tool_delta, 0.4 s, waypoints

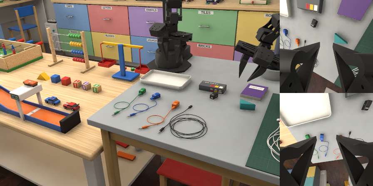R 96 369 991, -6 99 -8, 76 -1 -65, 43. L 328 397 852, -33 93 18, 86 37 -34, 28. Camera 1275, -3 45 89, 100 6 0

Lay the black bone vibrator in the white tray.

R564608540503489517500 L471480486547504486500
